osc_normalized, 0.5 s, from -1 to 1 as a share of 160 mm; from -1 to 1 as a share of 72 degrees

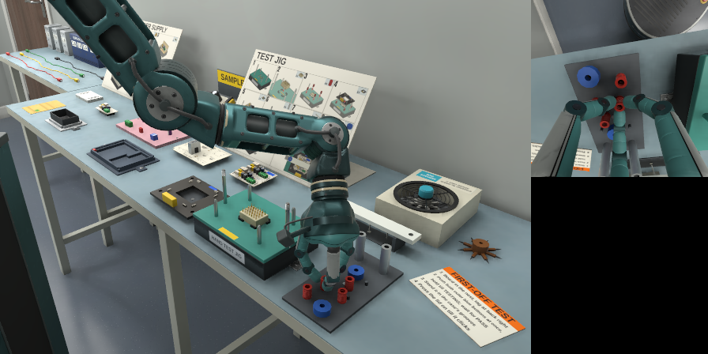R 504 1 31, 0 0 -100, -11 99 0, 12, tips 0 -15 152, 13 8 151, -12 7 152. Base. Camera 427 -644 567, -4 88 -46, 100 4 -1

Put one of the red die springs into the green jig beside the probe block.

[-0.024, 0.071, 0.464, 0.000, -0.002, 0.022, 1.00, 0.000, 0.038, -0.018, -0.048, -0.023, -0.025, 0.047, -0.028, -0.033, 0.000, 0.000, 0.000]
